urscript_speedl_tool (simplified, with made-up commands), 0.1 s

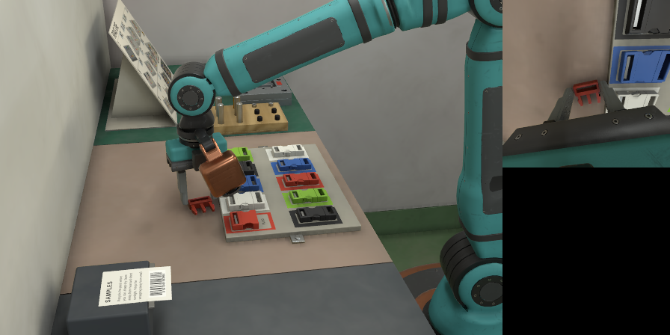R -109 590 1001, 0 100 0, 94 0 35, 51. Camera 614, 0 47 88, 100 1 0

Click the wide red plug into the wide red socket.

speedl(in_tool([-0.002, 0.002, 0.014, 0.00, 0.00, 0.00]), a=5)
rq_move(138)
